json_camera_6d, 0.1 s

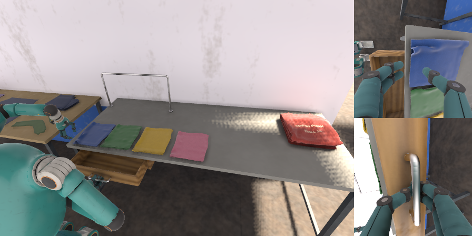R -500 393 1208, 24 -20 95, -3 98 22, 0, tips 0 -1 143, 12 4 145, -12 3 145. L -731 109 1287, 11 66 74, 22 -74 63, 39, tips 0 29 145, 12 -28 147, -12 -27 147. Base. Camera 1683, -6 -83 -55
{"right": {"position": [-0.500, 0.393, 1.208], "rotation": [0.969, 0.085, -0.230, -0.035, 0.976, 0.216], "gripper": 0.000, "thumb": [0.000, -0.001, 0.143], "index": [0.012, 0.004, 0.145], "middle": [-0.012, 0.003, 0.145]}, "left": {"position": [-0.731, 0.109, 1.287], "rotation": [-0.969, -0.092, 0.231, 0.221, -0.745, 0.630], "gripper": 0.039, "thumb": [0.000, 0.029, 0.145], "index": [0.012, -0.028, 0.147], "middle": [-0.012, -0.027, 0.147]}, "base": [0.000, 0.000, 0.000]}

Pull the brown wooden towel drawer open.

{"right": {"position": [-0.500, 0.393, 1.207], "rotation": [0.970, 0.085, -0.229, -0.035, 0.976, 0.215], "gripper": 0.000, "thumb": [0.000, 0.013, 0.135], "index": [0.012, -0.009, 0.139], "middle": [-0.012, -0.010, 0.139]}, "left": {"position": [-0.731, 0.109, 1.286], "rotation": [-0.969, -0.092, 0.231, 0.221, -0.745, 0.629], "gripper": 0.040, "thumb": [0.000, 0.029, 0.145], "index": [0.012, -0.028, 0.147], "middle": [-0.012, -0.028, 0.147]}, "base": [-0.008, 0.000, 0.000]}
